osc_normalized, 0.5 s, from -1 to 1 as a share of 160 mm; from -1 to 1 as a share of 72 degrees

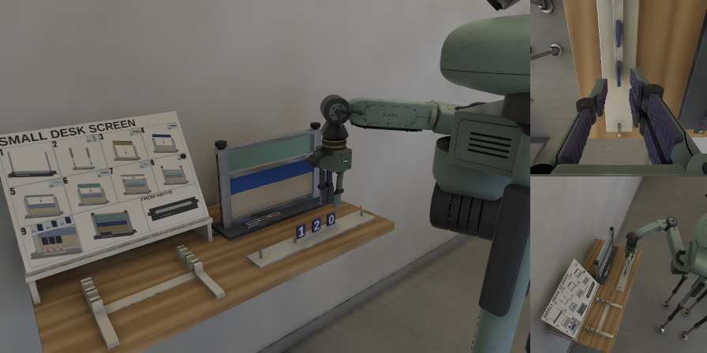R 606 -55 897, 0 0 -100, 100 -1 0, 27. Base. Camera -51 633 1310, 77 -54 -34, -59 -81 -3

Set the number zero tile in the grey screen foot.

[-0.002, 0.001, -0.060, 0.001, 0.000, 0.008, 0.69, 0.000, 0.000, 0.000]
